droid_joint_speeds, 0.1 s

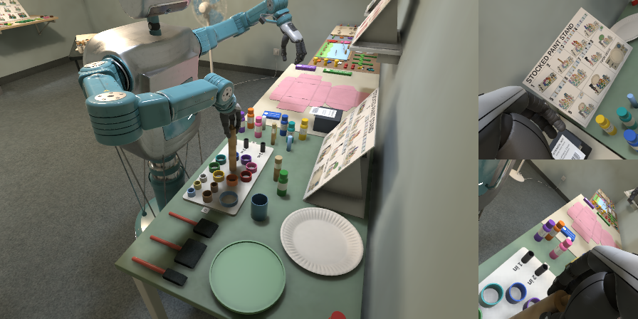R joints 108 39 -98 120 103 -49 -18, 392 -40 940, 1 -1 -100, -7 100 -1, 20, tips 15 29 124, 21 64 125, 4 64 125. L joints 115 88 -78 117 94 -77 14, 449 384 1072, 0 0 -100, -96 29 0, 43, tips 15 -18 124, 21 -76 126, 4 -77 125. Torso joints 238. Base. Camera 777 -722 1419, -37 70 -61, 89 45 -1

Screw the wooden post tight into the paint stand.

[0.26, 0.01, -0.23, 0.57, -1.62, 0.00, 2.71, 0.94, 0.000, 0.000, 0.000, 0.000, 0.000, 0.000, 0.000, 0.000, 0.000, 0.01, 0.00, 0.01, -0.01, 0.01, -0.01, -0.01, 0.55, 0.000, 0.000, 0.000, 0.000, 0.000, 0.000, 0.000, 0.000, 0.000, -0.004, 0.000, 0.000, 0.00]
